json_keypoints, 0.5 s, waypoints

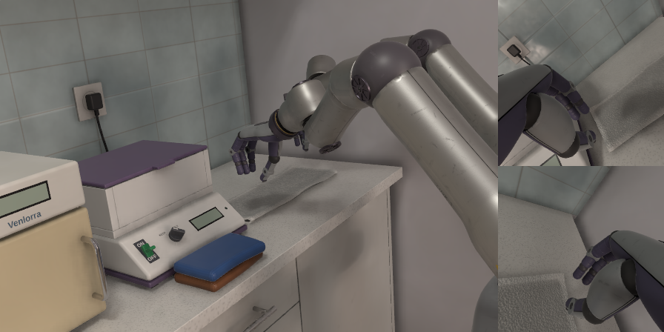R 612 -582 974, 6 -4 -100, 60 -80 7, 30, tips 16 28 137, 25 75 138, 6 75 138, -14 75 134. L 597 -211 1008, 30 -12 -95, -87 36 -32, 26, tips 17 -30 136, 24 -73 138, 5 -73 137, -14 -74 133. Camera 104 892 1368, 40 -87 -27, -91 -39 -10
{"right": {"points": [604.4, -576.8, 1094.0, 597.0, -562.0, 972.5, 626.9, -602.1, 976.1], "thumb": [16.4, 28.2, 136.9], "index": [24.6, 74.6, 137.6], "middle": [5.5, 75.1, 137.9], "ring": [-14.0, 75.5, 134.2]}, "left": {"points": [561.1, -196.6, 1121.8, 576.9, -203.0, 1000.8, 617.4, -219.9, 1015.9], "thumb": [16.8, -30.1, 136.5], "index": [24.4, -73.1, 138.1], "middle": [5.5, -72.8, 137.4], "ring": [-13.8, -73.6, 133.5]}}

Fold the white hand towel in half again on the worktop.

{"right": {"points": [597.9, -580.7, 1079.3, 601.8, -556.4, 959.2, 606.8, -606.3, 959.7], "thumb": [16.4, 28.3, 136.9], "index": [24.2, 74.4, 137.6], "middle": [5.5, 75.0, 137.4], "ring": [-14.3, 75.5, 134.1]}, "left": {"points": [502.9, -134.4, 1151.7, 512.3, -139.0, 1029.9, 552.6, -158.5, 1042.7], "thumb": [16.8, -30.0, 136.5], "index": [24.9, -73.3, 137.6], "middle": [5.5, -72.9, 137.4], "ring": [-14.2, -73.6, 133.5]}}
